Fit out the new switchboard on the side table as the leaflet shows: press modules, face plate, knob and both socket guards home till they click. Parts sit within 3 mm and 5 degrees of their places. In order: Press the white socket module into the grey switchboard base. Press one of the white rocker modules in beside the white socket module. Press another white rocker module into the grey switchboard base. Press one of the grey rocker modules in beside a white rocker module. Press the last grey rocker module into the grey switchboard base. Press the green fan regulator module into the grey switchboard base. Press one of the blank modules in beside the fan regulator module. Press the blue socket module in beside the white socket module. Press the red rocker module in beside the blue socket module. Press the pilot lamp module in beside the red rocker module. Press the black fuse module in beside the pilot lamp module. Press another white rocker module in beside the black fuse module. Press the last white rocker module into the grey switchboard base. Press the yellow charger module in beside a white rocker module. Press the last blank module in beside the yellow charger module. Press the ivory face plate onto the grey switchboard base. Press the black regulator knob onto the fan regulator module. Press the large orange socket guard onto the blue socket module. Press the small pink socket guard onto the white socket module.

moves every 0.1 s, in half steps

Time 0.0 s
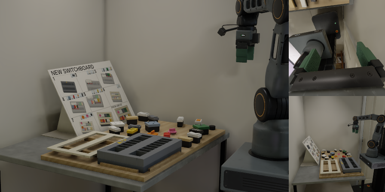C510 R597544697501600500543500590094e613495613

hold
B505500494
B515500481
B524499468
B525499467
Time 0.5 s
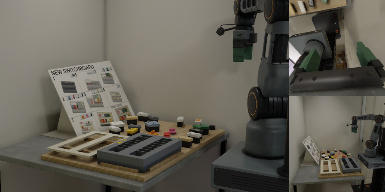C510 R595544702501600500549500587094e607495616

B515500481
hold
hold
hold
hold
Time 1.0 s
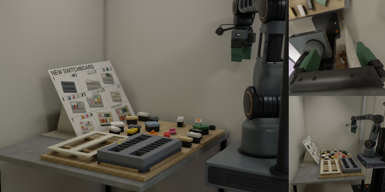C510 R595544703501600500550500586094e603495619

hold
R488500501500502500469
R470500504500506502500
R446500504500512502500
R422500505500516500500
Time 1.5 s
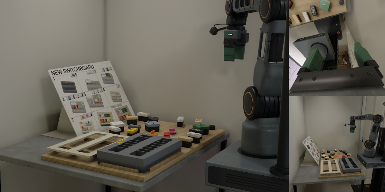C510 R586544704500600500556500583079e605494620

R396500510500518500500
R381500512500522500500
R374500511500522502500
R372500511500522502500
R370500511500524502500
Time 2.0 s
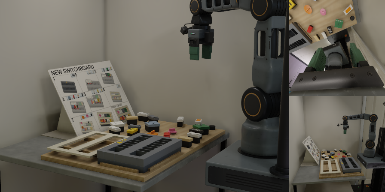C510 R557544707501600500570499572063e602493635

R370506511500524502500
R370520511500522502500
R371536513498522502500
R371556513498524502500
R371570513500524502500
